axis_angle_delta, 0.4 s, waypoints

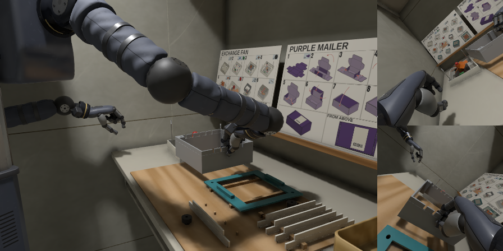R 394 -476 895, 22 36 -91, 49 76 42, 0, tips 14 41 123, 23 53 125, 6 54 125, -10 41 56, -22 42 51. L 370 -5 929, 47 -24 -85, -76 39 -53, 12, tips 15 -28 124, 15 -66 125, 6 -44 74, -10 -40 66, -21 -40 59. Base. Camera -427 -875 1189, 81 54 -22, 55 -83 -3

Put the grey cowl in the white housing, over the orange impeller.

right position: 0.0 0.1 3.0; rotation: 0.83 -0.55 -0.01 0.4; thumb: 0.9 4.7 -3.4; index: -0.7 -2.6 -1.5; middle: -0.2 -2.5 -1.8; ring: 0.0 0.1 -0.1; little: 0.0 0.0 0.0
left position: 0.0 0.0 0.0; rotation: -0.89 0.45 0.12 0.3; gripper: 1.1; thumb: 0.0 -0.1 0.0; index: 0.0 0.0 0.0; middle: 0.0 0.0 0.0; ring: 0.0 0.0 0.0; little: -0.1 0.0 -0.1
base: 0.0 0.0 0.0
